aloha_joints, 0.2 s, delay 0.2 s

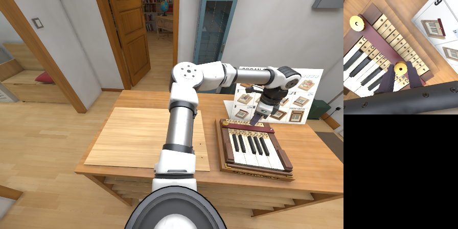R joints -4 109 97 87 70 85 -138, 674 -360 1013, 0 1 -100, 84 -55 0, 27. Torso joints 666. Base. Camera 251 5 1460, 70 5 -71, 7 -100 0
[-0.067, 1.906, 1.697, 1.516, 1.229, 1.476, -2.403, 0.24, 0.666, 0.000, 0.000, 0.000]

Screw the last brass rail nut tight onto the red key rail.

[0.245, 1.881, 1.780, 1.209, 1.212, 1.491, -2.751, 0.00, 0.666, 0.000, 0.000, 0.000]
